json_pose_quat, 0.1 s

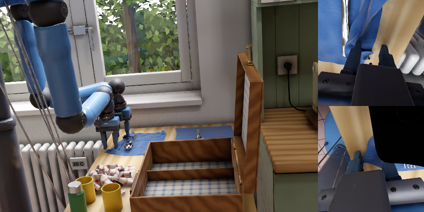R 303 58 23, 0 0 -100, 84 -54 0, 36. L 392 141 27, 0 0 -100, -84 54 0, 36. Base. Camera -185 -1514 659, 41 87 -28, 89 -45 -10
{"right": {"position": [0.303, 0.058, 0.023], "rotation": [0.000, -0.878, -0.479, 0.000], "gripper": 0.036}, "left": {"position": [0.392, 0.141, 0.027], "rotation": [0.001, -0.479, 0.878, 0.001], "gripper": 0.036}, "base": [0.000, 0.000, 0.000]}

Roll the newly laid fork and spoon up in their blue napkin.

{"right": {"position": [0.302, 0.058, 0.018]}, "left": {"position": [0.392, 0.141, 0.018]}}
